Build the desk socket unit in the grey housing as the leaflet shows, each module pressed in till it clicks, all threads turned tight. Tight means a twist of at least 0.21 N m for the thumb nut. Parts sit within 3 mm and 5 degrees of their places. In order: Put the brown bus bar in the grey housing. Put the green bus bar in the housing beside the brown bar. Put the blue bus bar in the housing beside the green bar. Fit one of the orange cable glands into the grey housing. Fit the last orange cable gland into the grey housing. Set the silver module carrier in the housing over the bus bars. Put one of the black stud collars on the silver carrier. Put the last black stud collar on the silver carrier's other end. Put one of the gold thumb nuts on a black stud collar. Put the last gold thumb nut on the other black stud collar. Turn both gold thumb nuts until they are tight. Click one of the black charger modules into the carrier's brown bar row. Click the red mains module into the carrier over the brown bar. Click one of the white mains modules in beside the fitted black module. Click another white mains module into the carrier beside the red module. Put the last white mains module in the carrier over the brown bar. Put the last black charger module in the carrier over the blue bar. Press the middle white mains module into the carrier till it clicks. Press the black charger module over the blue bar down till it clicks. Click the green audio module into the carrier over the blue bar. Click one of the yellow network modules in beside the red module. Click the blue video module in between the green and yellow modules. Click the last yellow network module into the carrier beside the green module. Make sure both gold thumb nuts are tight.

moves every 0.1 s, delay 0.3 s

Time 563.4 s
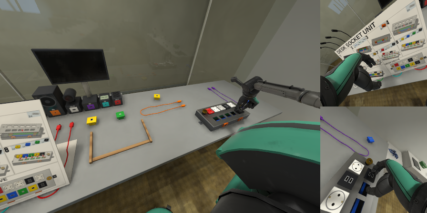C539 R636599382498600503592501539049t515515625i523578625m507579626r490540562l478540557e613528288 L384570255500600498559498419055t515488625i524418625m506418625r490460566l479461560e398531151 E464532

R499512501r500500502l500500501
R499514500i500501500m500502501r500500502
R499515501
R500515501m500502502
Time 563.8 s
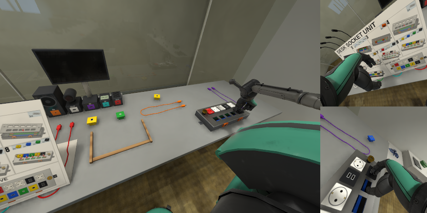C539 R636602382499600504592500539048t515515625i523578625m506578624r490540564l479539559e614528288 L384570255501600498559498419055t515488625i524418625m506418625r490460566l479461560e398531151 E464532

R499515501i500501501
Ri501502501
Rm500504503
hold
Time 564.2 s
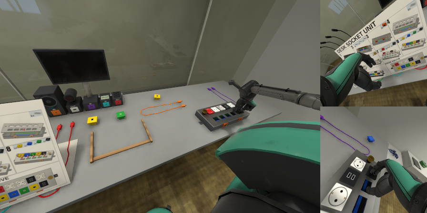C539 R636602383500600505592498538048t515515625i523578625m506577624r490540566l478539559e614528289 L384571255501600499559498419055t515488625i524418625m506418625r490460566l479461560e398531152 E464532

R499513501m500504503
R499502501496500502500i501503501m500505503
R496490501496497502500
R479481502497487501500i500501500
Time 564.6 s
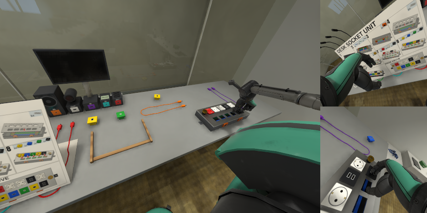C539 R636602383500600505592498538048t515515625i523578625m506577624r490540566l478539559e614528289 L384571255501600499559498419055t515488625i524418625m506418625r490460566l479461560e398531152 E464532

R459476501498476500500i499499500m500500499e506494485
R444481501499469500500m500498499e506496484
R443492501500468500500i500499500m500497499
R455505502500475501500m500498499
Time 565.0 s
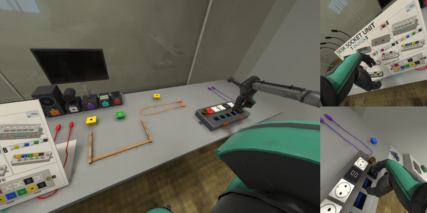C539 R630597382500600501587500549052t515515625i524580626m506582627r490540566l478539559e613527286 L384570255500600498559498419055t515488625i524418625m506418625r490460566l479461560e397531150 E464532

R472512502500484501500
R487510501500493501500
hold
hold
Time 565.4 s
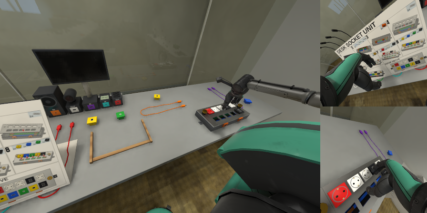C539 R610595383500600500562500578050t515515625i524579626m506579626r490540566l478539559e616526282 L384570255500600498559498419055t515488625i524418625m506418625r490460566l479461560e398531151 E464532

hold
R500509500501500501500
R500517500502500502500
R500520500
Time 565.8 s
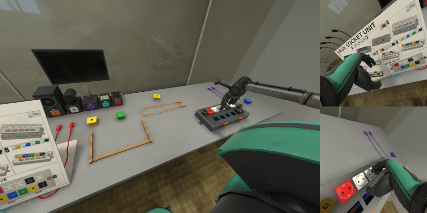C539 R607597382499600500559500581050t515515625i524579626m506579625r490540566l478539559e615526282 L384570255500600498559498419055t515488625i524418625m506418625r490460566l479461560e398531151 E464532

R500517500
R499515499
R499517499i500501500
R500518500
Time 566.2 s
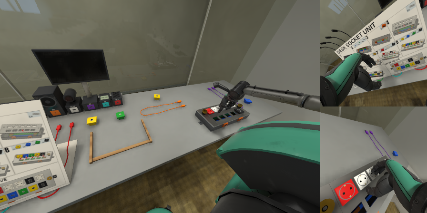C539 R608602383498600503559499580048t515515625i524578625m506578624r490540566l478539559e615526283 L384570255500600498559498419055t515488625i524418625m506418625r490460566l479461560e398531151 E464532

R500518500m500502502
hold
Rm501503503
Ri500502501
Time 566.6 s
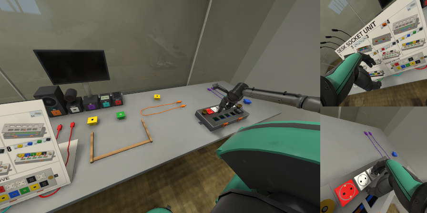C539 R608602384499600506559496580048t515515625i524578625m506577624r490540566l478539559e616526284 L384571255501600499559499419055t515488625i524418625m506418625r490460566l479461560e398531152 E464532

Rm501504503
Rm501504503
R499519499m501505504
R499521499i500502501
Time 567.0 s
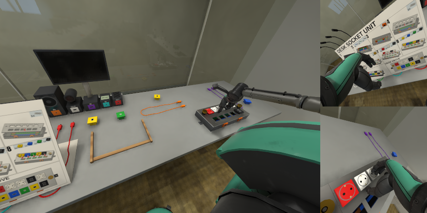C539 R608602384500600506559495580048t515515625i524578625m506577624r490540566l478539559e616526284 L384571255501600499559499419055t515488625i524418625m506418625r490460566l479461560e398531152 E464532

R499521500m501505504
hold
Ri500503501m501506504
hold
R499518500m502507504
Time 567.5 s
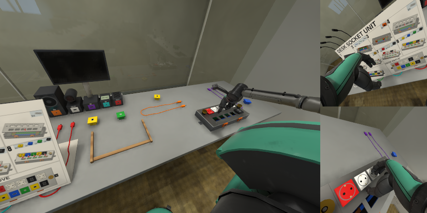C539 R608603384500600506560495580048t515515625i524578625m506577624r490540566l478539559e616527285 L384571255501600499559499419055t515488625i524418625m506418625r490460566l479461560e398531152 E464532

R500506500494499503500i501503501
R504492500494499502500m502507504
R523481498495500501500i500501500
R545475494497500500500i500498499m500502501e505496483
R560480488m499496498
R562491488i500499499m499495497
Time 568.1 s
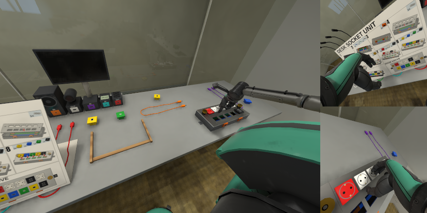C539 R608601383500600503559498581052t515515625i524581626m507581627r490540566l478539559e615526283 L384570255501600498559498419055t515488625i524418625m506418625r490460566l479461560e398531151 E464532

R550504492
R532512496
R514510499
R505504499
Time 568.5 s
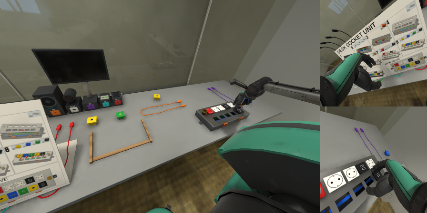C539 R629594379500600500559500581050t515514625i524579625m507580627r490540566l478539559e617524276 L384570255500600498559499419055t515488625i524418625m506418625r490460566l479461560e398531151 E464532

hold
hold
R499508501501500501500
R499517502502500502500
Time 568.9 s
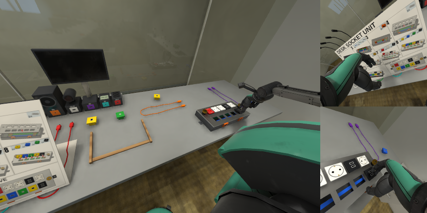C539 R638597378499600500559500581050t515514625i524579625m507579626r490540566l478539559e617525276 L384570255500600498559498419055t515488625i524418625m506418625r490460566l479461560e398531150 E464532

R499523501
R500522500
R499520498
R499522499
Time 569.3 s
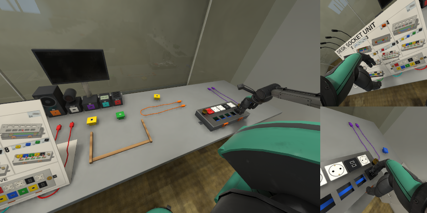C539 R638600378498600501559500581050t515514625i524579625m507579626r490540566l478539559e617525277 L384570255500600498559498419055t515488625i524418625m506418625r490460566l479461560e398531151 E464532

R500523500m499501502
Ri499499502
hold
Ri500501502m500503504
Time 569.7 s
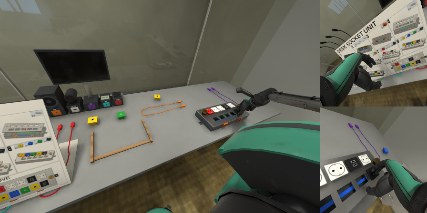C539 R639603380499600506559496581049t515514625i524579624m507578623r490540566l478539559e618526279 L384571255501600499559499419055t515488625i524418625m506418625r490460566l479461560e399531152 E464532

hold
R500523499m500504503
R500520499
R500508499493500502500
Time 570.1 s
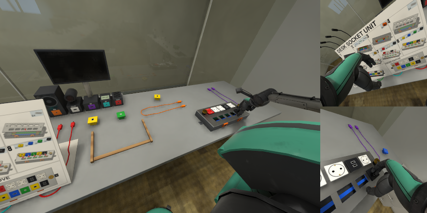C539 R639602380500600507559494581048t515515625i523578626m506577624r490540566l478539559e618526279 L384571255501600499559498419055t515488625i524418625m506418625r490460566l479461560e399531152 E464532

R496495499493498501500i500502501m500505504
R477485498494491501500i500501500e502497491
R454479497497482500500t500498499i500502499m501506501e503496486
R437483495499475500500t500497500i500502499m501501498e503497486
R432492494499472500500m500499497
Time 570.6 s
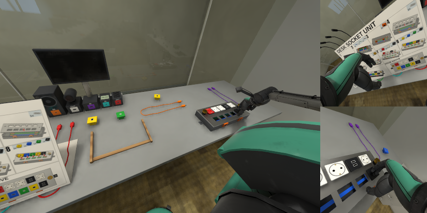C539 R637601379500600503558497581050t515515625i523579626m506579626r490540566l478539559e617525277 L384570255501600498559498419055t515488625i524418625m506418625r490460566l479461560e398531151 E464532

R430499495499471500500
R431502496499471500500
R430502496500472501500
R430501495500472501500
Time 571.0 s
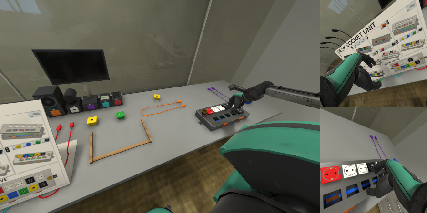C539 R615596377500600501531499595055t515512624i523581626m507583626r490540566l478539559e618524272 L384570255500600498559498419055t515488625i524418625m506418625r490460566l479461560e398531151 E464532

R430501494500471501500e498508513
R429501495500471500500
R430501496500472500500
R431500496500472500500
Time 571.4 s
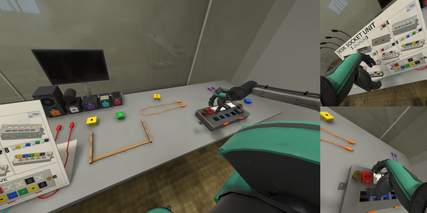C539 R587596375500600500491500600055t515512625i523582626m506582625r490540566l478539559e617524274 L384570255500600498559498419055t515488625i524418625m506418625r490460566l479461560e398531151 E464532

R431501496500472501500
R430501495500471500500
R430501495500471500500
R431500495500472500500
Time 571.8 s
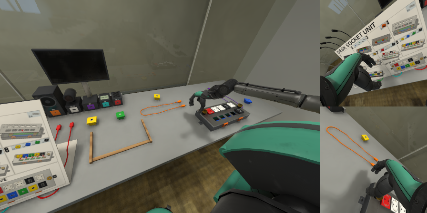C539 R558596373500600501452500588055t515512625i523582626m506582625r490540566l478539559e615527283 L384570255500600498559498419055t515488625i524418625m506418625r490460566l479461560e398531151 E464532

R431500496500472500500
R431501496500472500500
R430501496500472500500
R431501495500472500500e456515539
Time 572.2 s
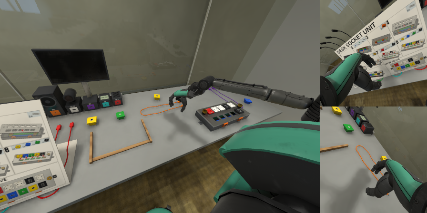C539 R529597371500600500421500562055t515512625i523582626m506582625r490540566l478539559e608533298 L384570255500600498559498419055t515488625i524418625m506418625r490460566l479461560e398531151 E464532

R431500495500472501500
R431500495500472500500
R430501495500472500500
R430500495501472500500
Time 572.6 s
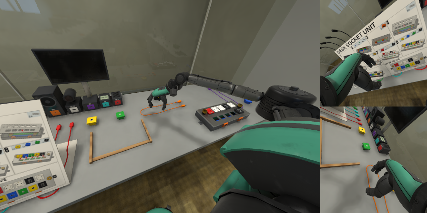C539 R501597369500600500403500526055t515512625i523582626m506582625r490540566l478539559e592541315 L384570255500600498559498419055t515488625i524418625m506418625r490460566l479461560e398531151 E464532

R431501495501472501500
R435504495501474500500e422505509
R451510496500480500500e436503502
R469514498501487500500
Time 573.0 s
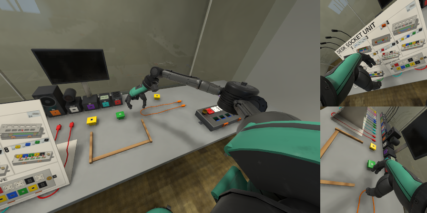C539 R473597367500600500401500486055t515512625i523582626m506582625r490540566l478539559e566546328 L384570255500600498559498419055t515488625i524418625m506418625r490460566l479461560e398531151 E464532

R487511500
R496504500
hold
R501500499500500500500
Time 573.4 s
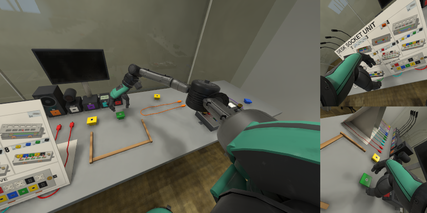C539 R452601365500600500409500458055t515512625i523582626m506582625r490540566l478539559e540548330 L384570255501600498559498419055t515488625i524418625m506418625r490460566l479461560e398531151 E464532

hold
R500501500
R501510499499500500500
R502519498
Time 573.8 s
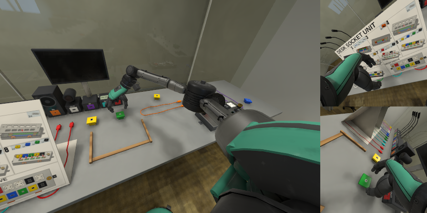C539 R451602365500600500410500457055t515512625i523582626m506582625r490540566l478539559e538549330 L384570255500600498559498419055t515488625i524418625m506418625r490460566l479461560e398531151 E464532

R502521498
R501517499
R500512500
R500509500t500503500i500497500m500497500
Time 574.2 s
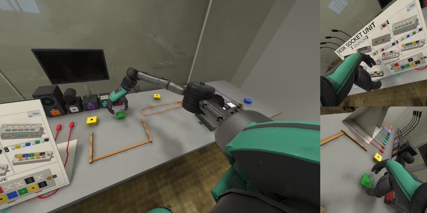C539 R451606364500600499410500457055t515512625i523582626m506582625r490540566l478539559e538550329 L384570255500600498559498419055t515488625i524418625m506418625r490460566l479461560e398531151 E464532

R500504500t500509500i500492500m500492500
R500502499t500502500i500499500m500499500
Rt501509499i500496500m500496500r500500499l500500499
Rt500503500i500496500m500496500r499500500l501500500
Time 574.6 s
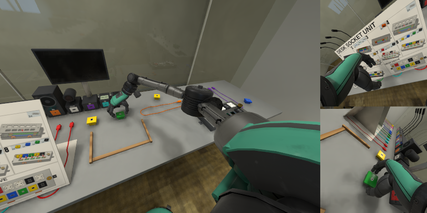C539 R451612364500600499410500457054t515512625i523581626m506581625r490540566l478539559e538553329 L384570255500600498559498419055t515488625i524418625m506418625r490460566l479461560e398531151 E464532

Rt500504500
Rt500503500i500498500m500499500
Rt501513498i500496499m500497499r500501498l500500498
R500497500t502521495i499492498m500493497r501500497
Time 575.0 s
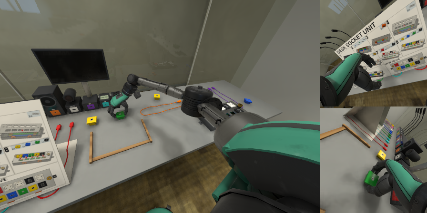C539 R451612364500600499410500457043t515519624i524576626m506576625r490540566l479539559e538553329 L384570255500600498559498419055t515488625i524418625m506418625r490460566l479461560e398531151 E464532

R500487500t502522495i499490498m500491497l501500497
R500475500t502522495i499488498m500489497r500500497
R501466500r500500497l501501498e505484504
R501464500r500500497l500500498e504483503
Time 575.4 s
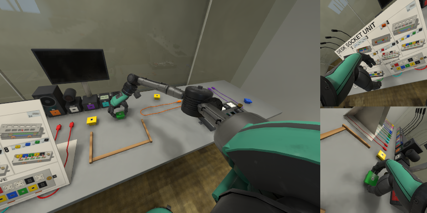C539 R451612364500600499410500457040t515521624i524576625m506576625r490540564l479539558e538553328 L384570255500600498559498419055t515488625i524418625m506418625r490460566l479461560e398531151 E464532

R500465500r500500497l500500498e502485503
R500471500499500500500e501488502
R500483500r500501497l500501498
hold
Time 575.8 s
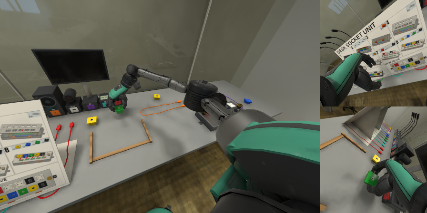C539 R451599364500600500410500457040t515520624i524575625m507575625r490540560l479540555e539548330 L384570255500600498559498419055t515488625i524418625m506418625r490460566l479461560e398531151 E464532

R500499500
Rr499501499l500501498
L501500499500501500500
L505500497500508500500
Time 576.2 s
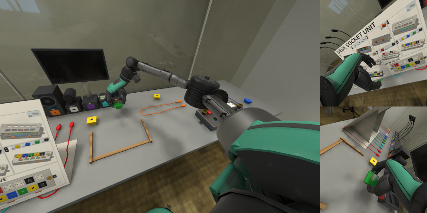C539 R451592364500600499410499457040t515520624i524575625m507575625r490541557l479541552e540545330 L384570255500600498559498419055t515488625i524418625m506418625r490460566l479461560e398531151 E464532

Rr500501499 L511500495500516500500
L517501491500526500500
L521501489501533499500
L523501488501537499500
L523501489501536499500
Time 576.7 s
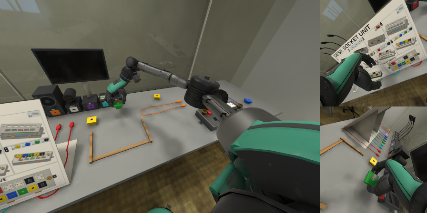C539 R451592364500600499410499457040t515520624i524575625m507575625r490542556l478541551e540545330 L387570253500600498546498411055t515488625i524418625m506418625r490460566l479461560e400530148 E464532

L518500491501530499500
L513500493500521499500
L507500496500511499500
hold
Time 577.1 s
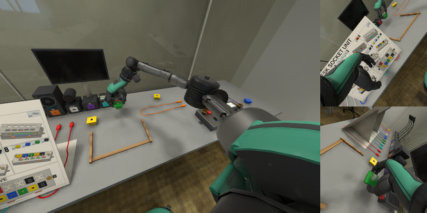C539 R451592364500600499410499457040t515520624i524575625m507575625r490542556l478541551e539545330 L396571249500600499498499400055t515488625i524418625m506418625r490460566l479461560e405527143 E464532

L500500500500501500500
hold
hold
hold
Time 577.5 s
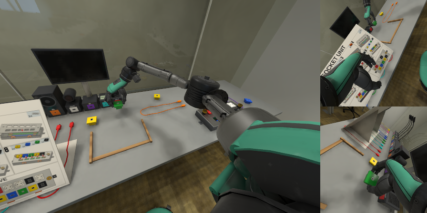C539 R451592364500600499410499457040t515520624i524575625m507575625r490542556l478541551e539545330 L398571247500600499484499401055t515488625i524418625m506418625r490460566l479461560e406527142 E464532

B501496496
B502487488
B502476479
B503465471
B503456463
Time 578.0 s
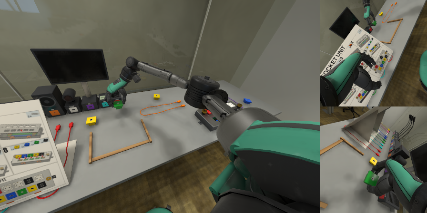C539 R452592364500600499410500457040t515520624i524575625m507575625r490542556l478541551e539545331 L398571248500600499484500401055t515488625i524418625m506418625r490460566l479461560e406527142 E464532

B504448456
B504442450
B504437445
B504432441
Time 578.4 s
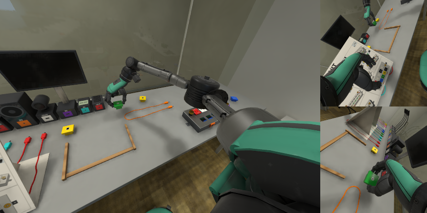C539 R452592364500600499410500457040t515520624i524575625m507575625r490542556l478541551e536545329 L398571248501600499484499401055t515488625i524418625m506418625r490460566l479461560e405527139 E464532

B504429438
B504427437
B503428438
B503430440
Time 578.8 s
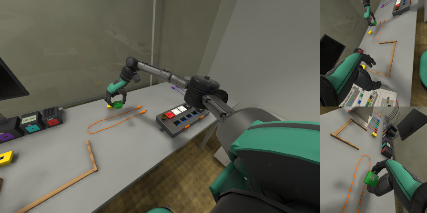C539 R452592364500600499410500457040t515520624i524575625m507575625r490542556l478541551e535545329 L398571248501600499484499401055t515488625i524418625m506418625r490460566l479461560e405527137 E464532

B504433442
B504438445
B504444451
B503451458
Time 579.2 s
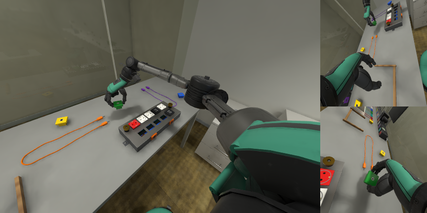C539 R451593364500600498410499457040t515520624i524575625m507575625r490542556l478541551e534545328 L398571247500600499484499401055t515488625i524418625m506418625r490460566l479461560e404527137 E464532

B503459465
B503468472
B502478481
B501489490
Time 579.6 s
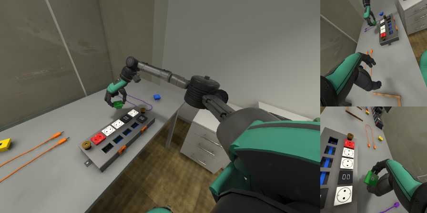C539 R451593364500600498410499457040t515520624i524575625m507575625r490542556l478541551e536545329 L398571247500600499484499401055t515488625i524418625m506418625r490460566l479461560e404527139 E464532

hold
hold
hold
hold
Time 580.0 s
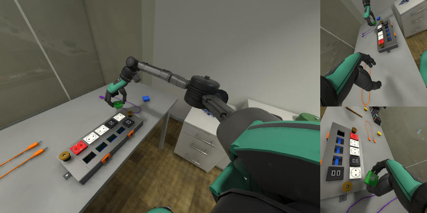C539 R451593364500600498410499457040t515520624i524575625m507575625r490542556l478541551e539545329 L398571247500600499484499401055t515488625i524418625m506418625r490460566l479461560e404527141 E464532

hold
hold
hold
hold
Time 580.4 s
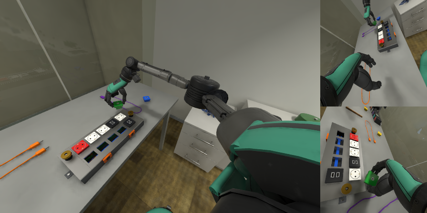C539 R451592364500600499410499457040t515520624i524575625m507575625r490542556l478541551e539545330 L398571248500600499484499401055t515488625i524418625m506418625r490460566l479461560e405527142 E464532

hold
hold
E502501
E520504
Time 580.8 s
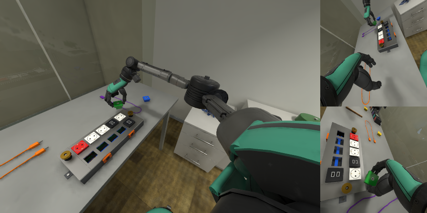C539 R451592364500600499410499457040t515520624i524575625m507575625r490542556l478541551e540545330 L398571248500600499484499401055t515488625i524418625m506418625r490460566l479461560e405527142 E464532

E549509
Rt503522495r500501500 E585514
E615519
E631522
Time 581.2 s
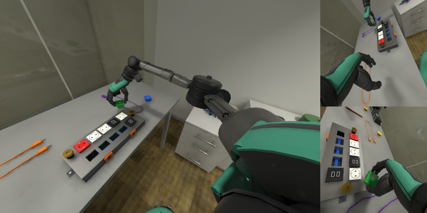C540 R456592366500600499409499460040t515520624i524575625m507575625r490542556l478541551e543544329 L399571251500600499480499402055t515488625i524418625m506418625r490460566l479461560e402527145 E466532

E631522
E613519
E580513
hold
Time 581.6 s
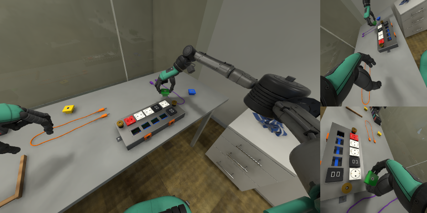C545 R520590372499600499400499503040t516520624i524575625m507575625r490543556l478541551e582542301 L419569294500600499440499420055t515488625i524418625m506418625r490460566l479461560e376525197 E492537

hold
hold
hold
hold
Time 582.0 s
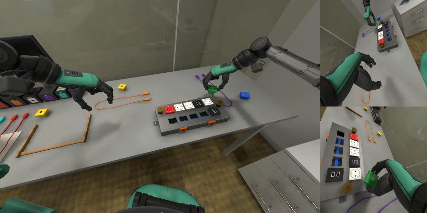C549 R566589359499600499407499536040t516520624i524575625m507575625r490543556l478541551e601541271 L444568317500600499417499444055t515488625i524418625m506418625r490460566l479461560e372524240 E511540

hold
Rt501522494m499490498
R496500495500504500500 L499502507500498500500
R489501487500511500500 L498507520500494500500
R481502477501520500500 L496512536500489500500
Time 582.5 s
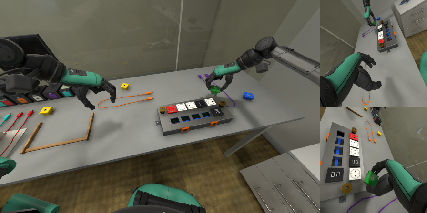C549 R567589358499600499407499537040t516520624i524575625m507575625r490543556l478541551e602541270 L445568318500600499416499445055t515488625i524418625m506418625r490460566l479461560e372524241 E512540

R473503467501528500500 L495517549500485500500
R468504460501532500500 L494520557501483500500
R465504458500533501500 L494520558501483500500
R464504458500533502500 L493520558501482500500
